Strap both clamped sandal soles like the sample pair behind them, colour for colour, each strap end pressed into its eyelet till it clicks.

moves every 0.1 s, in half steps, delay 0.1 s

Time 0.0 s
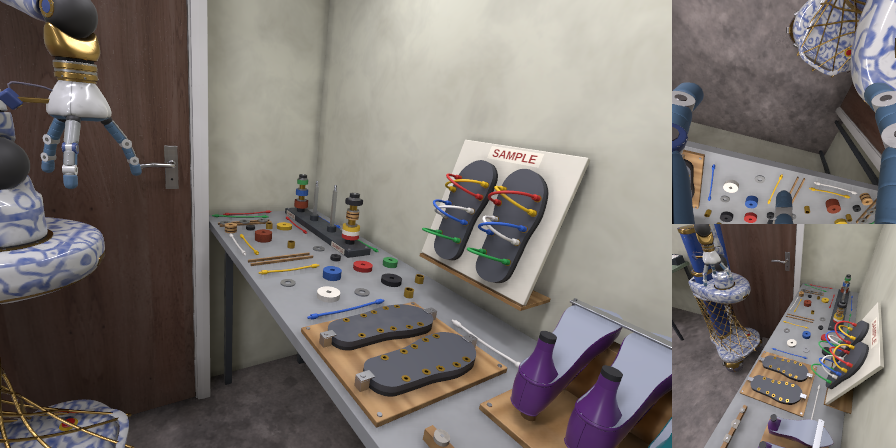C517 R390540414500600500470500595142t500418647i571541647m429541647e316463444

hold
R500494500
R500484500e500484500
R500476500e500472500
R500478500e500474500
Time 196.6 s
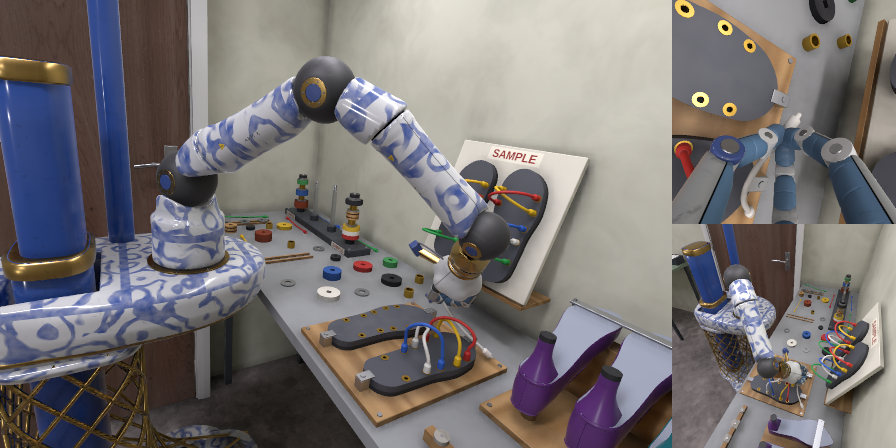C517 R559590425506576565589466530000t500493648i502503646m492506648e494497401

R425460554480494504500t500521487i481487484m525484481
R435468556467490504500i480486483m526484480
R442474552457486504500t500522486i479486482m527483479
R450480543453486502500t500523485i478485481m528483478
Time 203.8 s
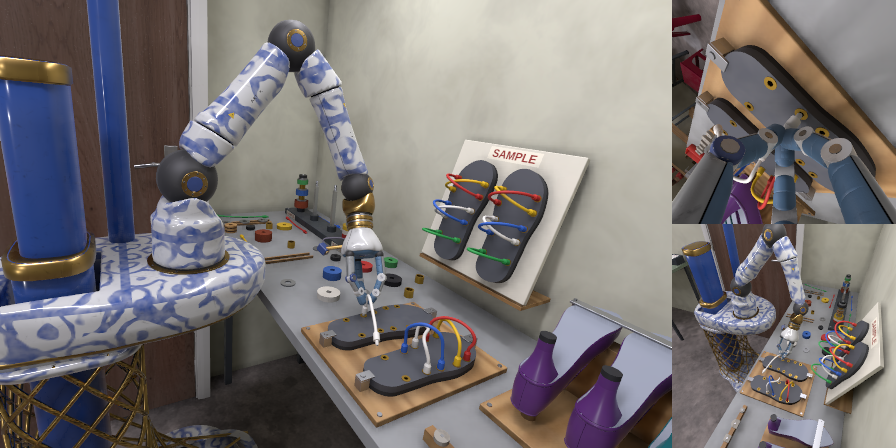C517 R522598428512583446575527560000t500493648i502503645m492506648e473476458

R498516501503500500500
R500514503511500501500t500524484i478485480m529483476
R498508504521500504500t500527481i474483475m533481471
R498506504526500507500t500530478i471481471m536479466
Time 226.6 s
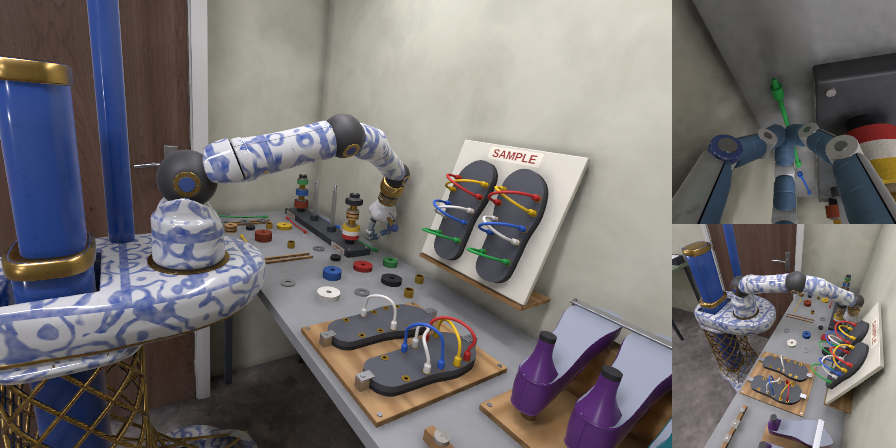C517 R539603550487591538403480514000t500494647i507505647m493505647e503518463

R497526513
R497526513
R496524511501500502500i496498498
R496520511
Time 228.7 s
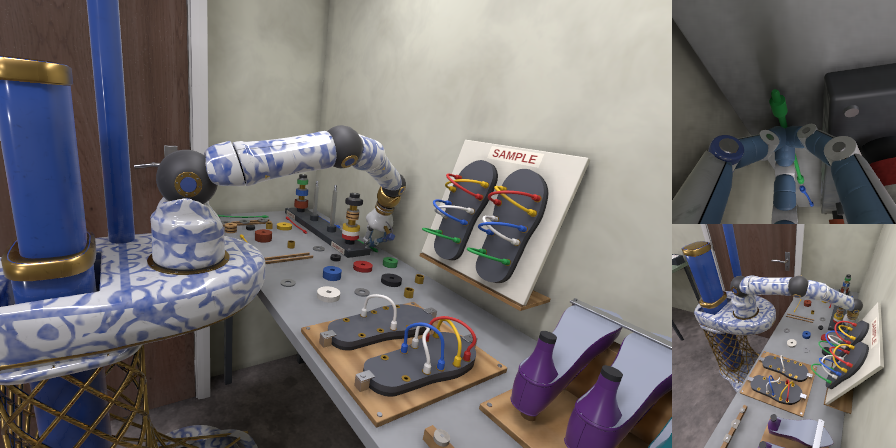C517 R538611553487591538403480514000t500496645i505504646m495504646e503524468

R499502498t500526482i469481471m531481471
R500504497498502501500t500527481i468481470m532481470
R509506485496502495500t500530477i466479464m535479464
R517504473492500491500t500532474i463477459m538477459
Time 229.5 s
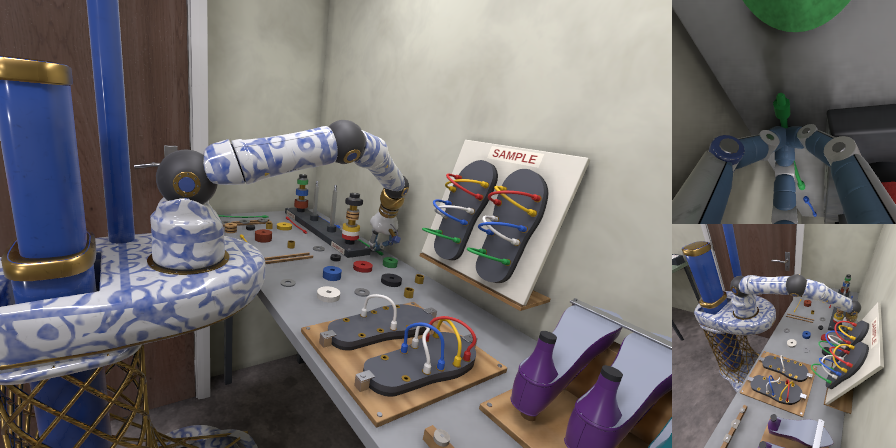C517 R543612545492592537402485515000t500496645i504504646m495504646e504521463

R517502468
hold
Rt500533473
hold
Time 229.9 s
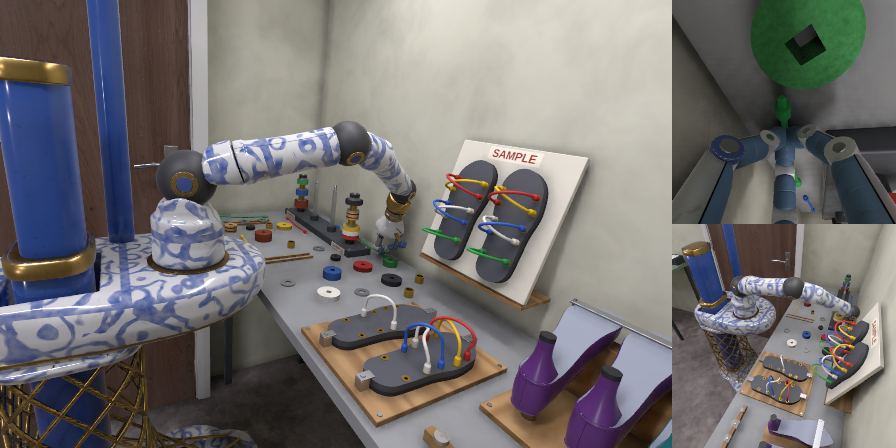C517 R545612540491591540402484513000t500496645i504504646m495504646e506521457

R502500499i463476457
R502486496t500527479i467479467m534480466
R502468493t500512492i483488487m518489486
R504440489t500497500i500498499m500499499
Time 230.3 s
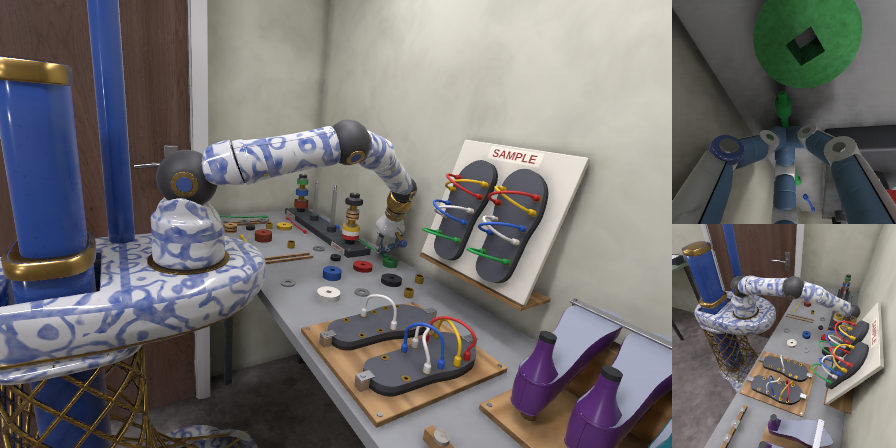C517 R546611540491591540402484514000t500496646i505504646m495504646e506520457

R503422485t500495501i504501501m497501501
R505406481
R505400478i502501500m499501500
R502396477
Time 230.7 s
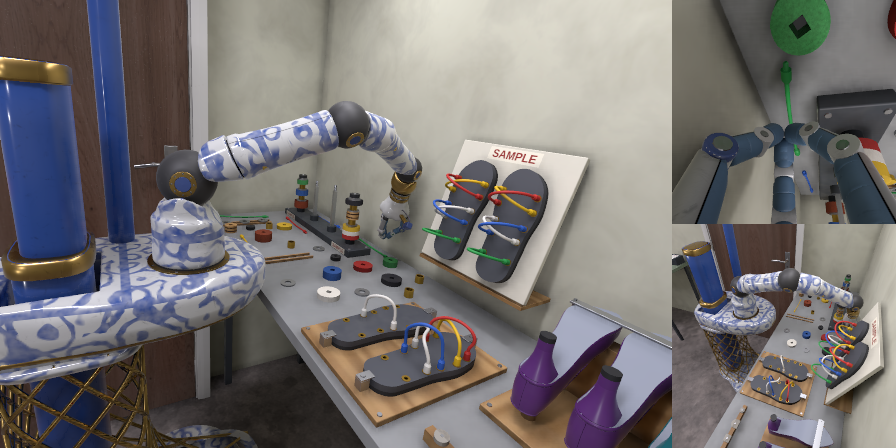C517 R547594536491591540402484514003t500491647i508505647m492505647e504511453

R505396478
R505400478
R505410481
R503426485
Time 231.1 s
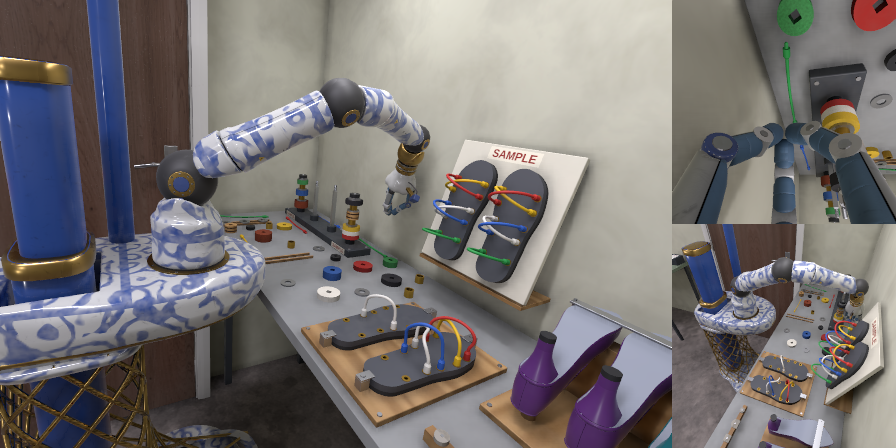C517 R548573532491591540402484514004t500490647i509505646m492505647e500501448

R503440487
R502464493
R502486496
R500498500
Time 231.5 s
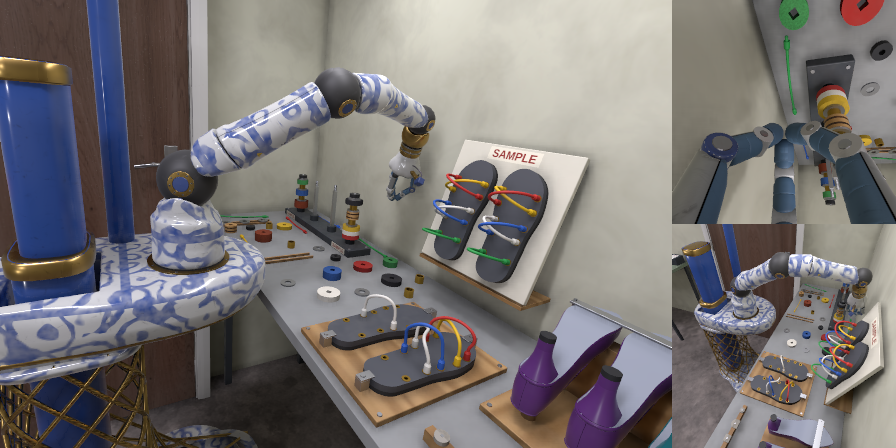C517 R548562530491591540402484514004t500490647i509505646m492505647e498496447

hold
R499500498t500498500i501501500m498501500
R481490490t500493500i506503500m494504500
R458478477500502500500t500492500i507504500m493504500
R451478475502518509500
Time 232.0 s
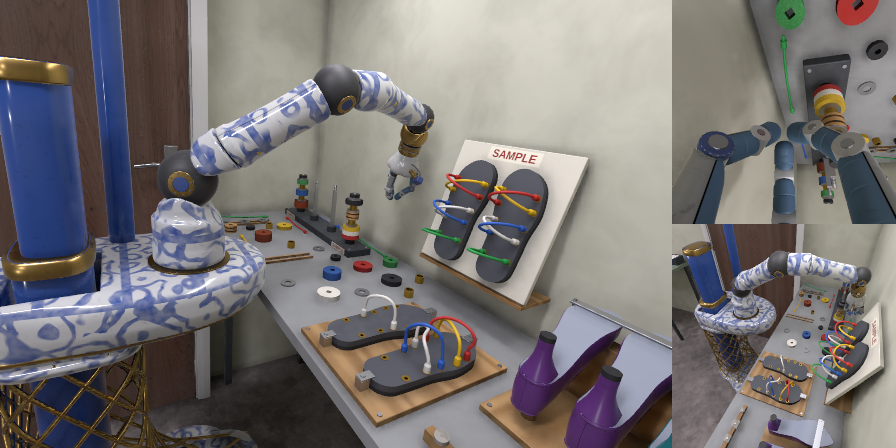C517 R546561528491591540402484514011t500486647i511507646m489507646e497495446

R458486480502538519500
R471498490503548526500
R479502496504550527500
R486506501503550529500
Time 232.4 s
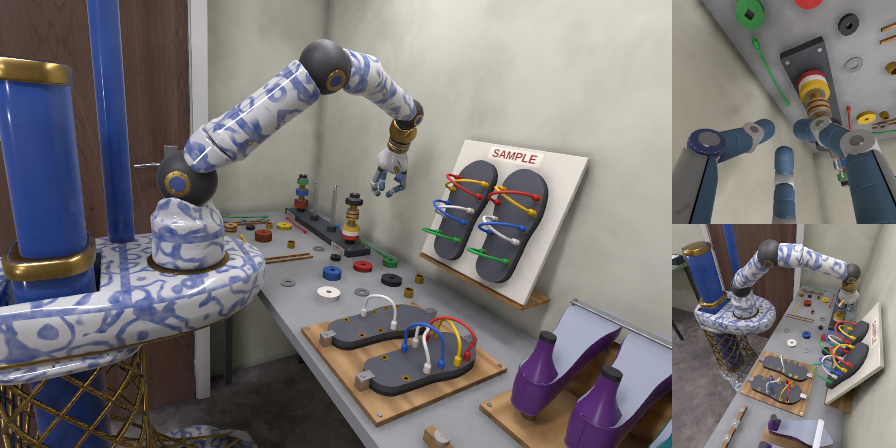C517 R538559525490589544412472538020t500482647i516509646m485509647e491486439

R491508502503552529500
R494512505503550532500
R497512505503548532500
R499514508503548532500
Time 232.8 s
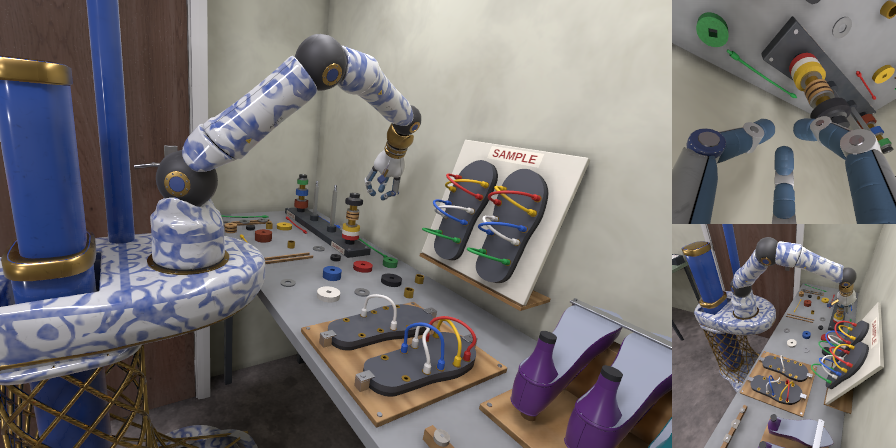C517 R536561526489586550440454565020t500482647i516509646m485509647e489484438

R499516508503550532500
R502518509503548532500
R506518511502548534500
R506520513502546534500
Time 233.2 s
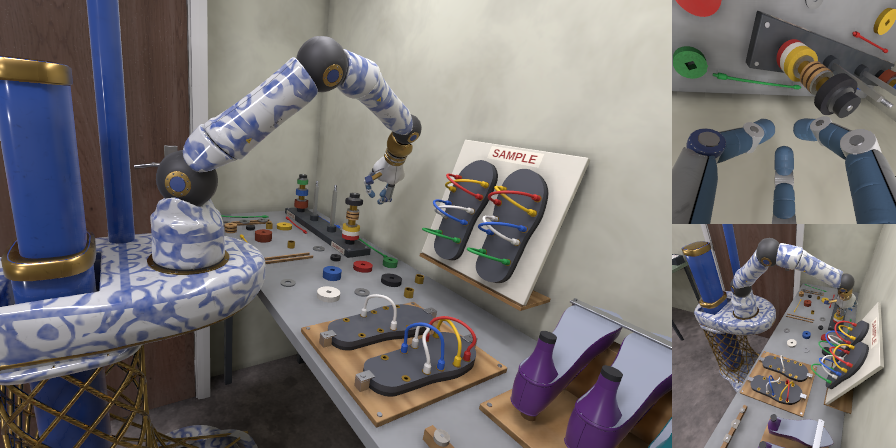C517 R536564528488582555478444579020t500482647i516509646m485509647e490485439

R506522513502546534500
R506522513502546534500
R509524514502546537500
R510526515500544538500
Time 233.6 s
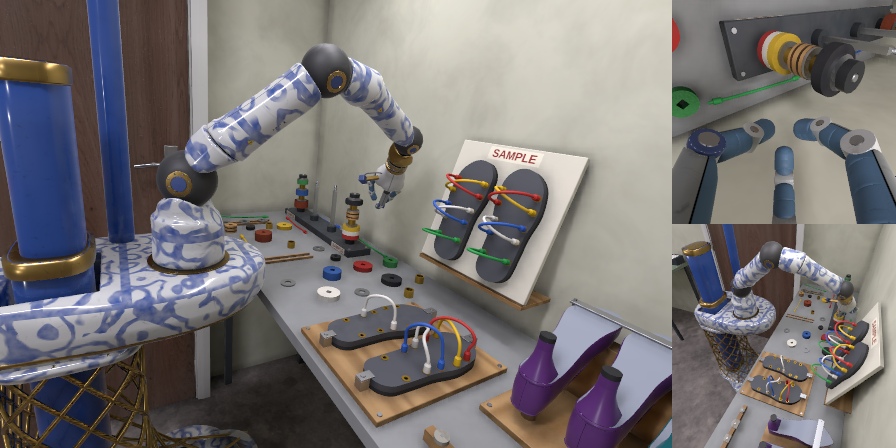C517 R537569531487578561520442579020t500482647i516509646m485509647e492487441

R513528515500544538500
R512528518503544539500
R514532517503544539500
R514536517501538536500
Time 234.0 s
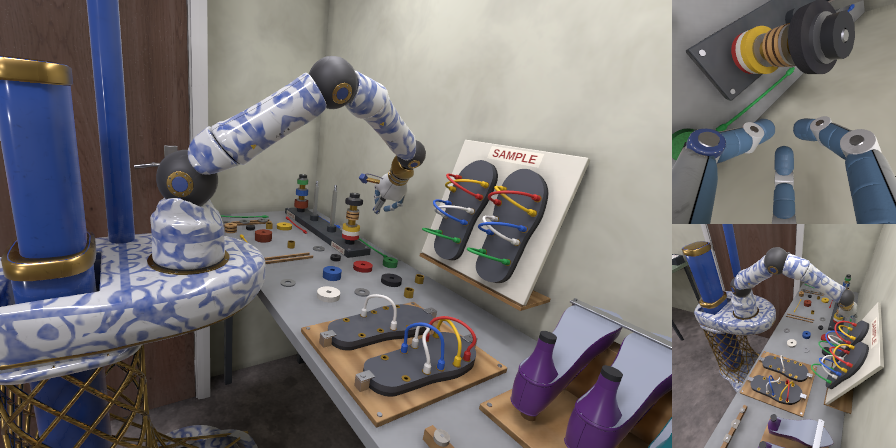C517 R540575535485574566558453566020t500482647i516509646m485509647e495492443

R514540520500530528500
R514546520500518518500
R513548515501508507500
R508536509
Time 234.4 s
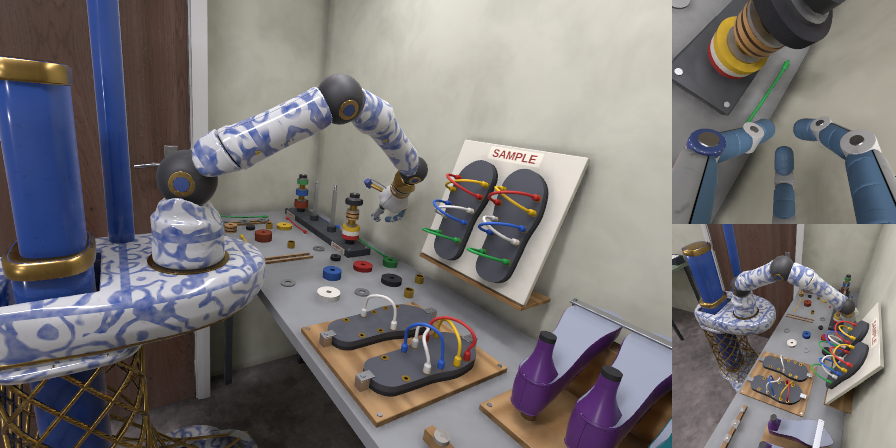C517 R543583539484571568577465554020t500482647i516509646m485509647e499499447

R503514503
hold
hold
R507522499
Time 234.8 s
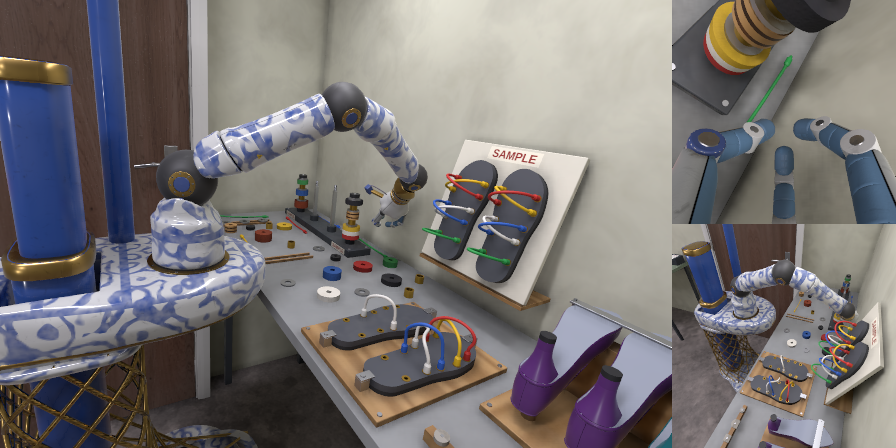C517 R543587539485571569577465553020t500482647i516509646m485509647e501502448

R514546499
R516562497
R512564498
R507558499
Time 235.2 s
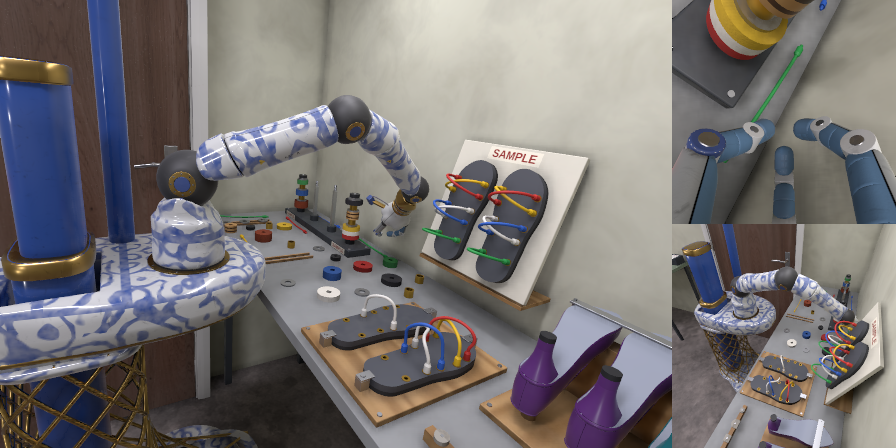C517 R546596539485571569577465553020t500482647i516509646m485509647e504508449

R504550499
R502528499
hold
hold
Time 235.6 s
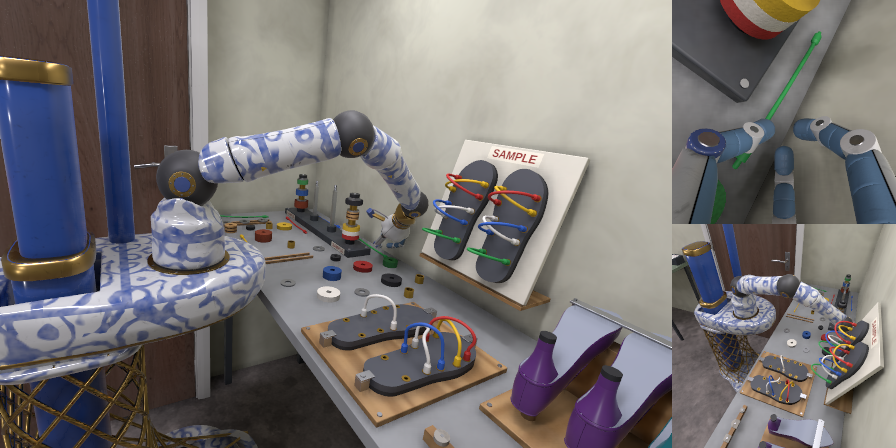C517 R547604539485571569577465553020t500482647i516509646m485509647e507516449

R497512500
R497526500
R497532500
R497526500500498500500
R497516500
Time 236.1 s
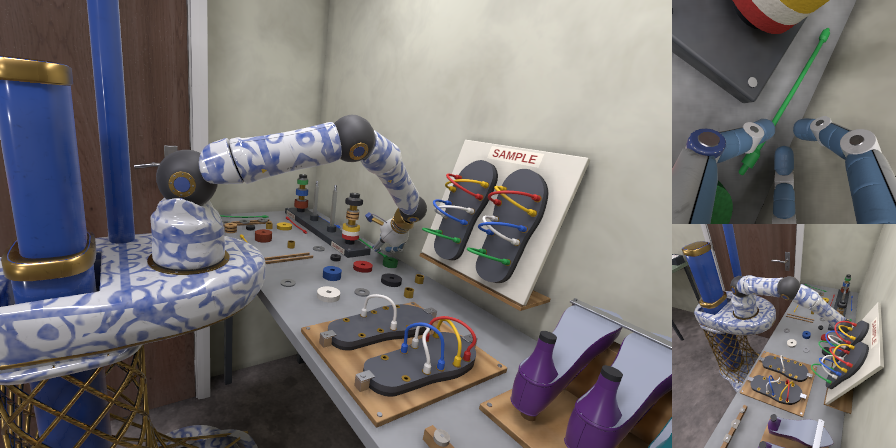C517 R546609539485571569577465553020t500482647i516509646m485509647e508518449

hold
hold
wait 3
R502502499
R502508499
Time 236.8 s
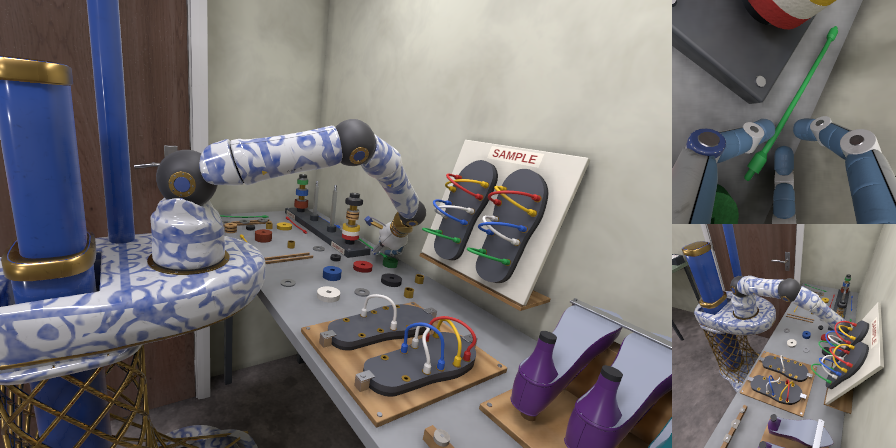C517 R546611539484571569577465554020t500482647i516509646m485509647e508520450

R502510499
R500512500
R500498500
hold
